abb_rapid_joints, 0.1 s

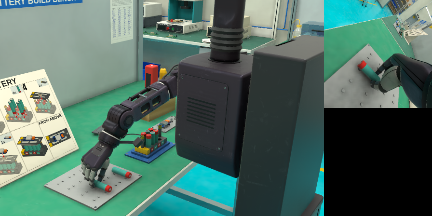R joints 73 29 -103 109 68 -37 -14, 401 55 19, 17 2 -99, -10 99 0, 7, tips 13 25 105, 13 53 106, 6 36 60, -8 34 54, -18 33 48. Torso joints 650. Base. Camera -317 674 605, 58 -74 -35, -78 -62 3
MoveAbsJ [73.3,29.1,-103.1,108.6,67.7,-37.3,-14.5], vmax, fine, tool0;
g_MoveTo 6.9;
Set_thumb [12.7,25.0,104.5];
Set_index [13.1,52.5,106.0];
Set_middle [5.7,36.4,60.3];
Set_ring [-8.2,33.7,53.6];
Set_little [-18.3,33.4,48.2];
Set_torso [650.3];
Set_base [0.0,0.0,0.0];

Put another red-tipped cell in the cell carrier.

MoveAbsJ [73.3,29.1,-103.2,108.5,67.7,-37.3,-14.5], vmax, fine, tool0;
g_MoveTo 0.0;
Set_thumb [12.7,28.2,103.6];
Set_index [13.8,47.4,104.9];
Set_middle [5.6,36.3,60.2];
Set_ring [-8.2,33.7,53.4];
Set_little [-18.1,33.7,47.9];
